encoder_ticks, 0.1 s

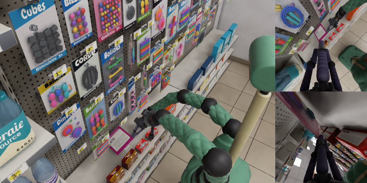R joints 14 74 14 56 58 62 -37, 637 -13 91, 8 93 -37, -27 -33 -90, 8. L joints -19 -12 5 127 -24 28 5, 455 104 520, 58 -28 -76, -43 -90 0, 24. Torso joints 115. Camera -15 834 1557, 42 -59 -69, -81 -58 0
2208,2891,2208,2681,2702,2751,1629,8,1833,1912,2107,3491,1774,2364,2110,24,115

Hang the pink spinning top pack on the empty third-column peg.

2210,2826,2234,2758,2764,2764,1697,0,1832,1911,2107,3491,1772,2364,2111,24,115
